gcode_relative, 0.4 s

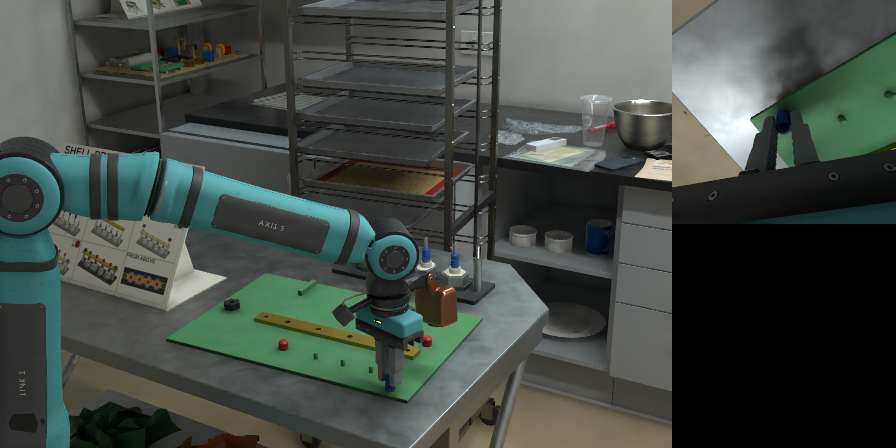R 601 -224 36, 0 0 -100, -15 99 0, 16. Camera -188 -1311 799, 50 79 -35, 84 -55 -3

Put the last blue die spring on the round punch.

G91 G1 X1.2 Y1.9 Z30.6 A0.0 B0.0 C0.0 S0.4
